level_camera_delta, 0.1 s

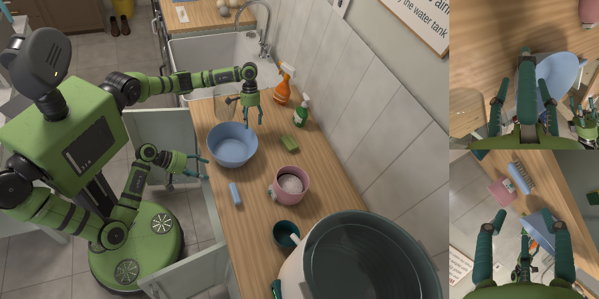R -38 951 565, 85 52 1, -52 85 -5, 67. L 158 969 830, 10 90 -43, 48 -42 -77, 67. Camera 1969, 4 82 58, 100 -4 0

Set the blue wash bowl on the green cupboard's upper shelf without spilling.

R500500500 L486523490499502504500
